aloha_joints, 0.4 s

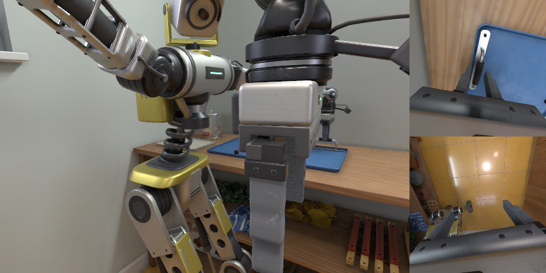R joints -16 117 8 107 112 -74 19, 377 -413 212, 0 0 -100, 0 -100 0, 110. L joints 70 73 -82 42 -85 78 -42, 378 669 66, 0 0 -100, -17 -99 0, 31. Torso joints 414. Base. Camera 412 -625 332, -47 86 -20, 88 48 -4
[1.216, 1.275, -1.436, 0.727, -1.485, 1.358, -0.731, 0.28, -0.282, 2.036, 0.137, 1.862, 1.963, -1.292, 0.334, 1.00, 0.414, 0.000, 0.000, 0.000]

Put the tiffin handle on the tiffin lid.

[1.187, 1.261, -1.437, 0.707, -1.468, 1.330, -0.742, 0.28, -0.282, 2.036, 0.138, 1.862, 1.962, -1.292, 0.334, 1.00, 0.414, 0.000, 0.000, 0.000]
